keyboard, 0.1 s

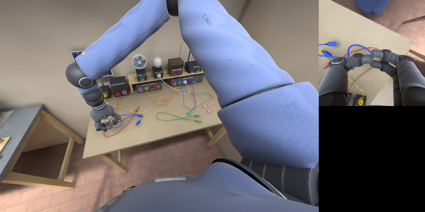R -299 572 332, -4 100 -3, -82 -5 -56, 0, tips 0 -8 158, 15 6 159, -15 6 159. Base. Head -15 49. Camera 1557, 0 76 65, 100 0 0

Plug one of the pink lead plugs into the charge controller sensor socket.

> a10 f15 s7
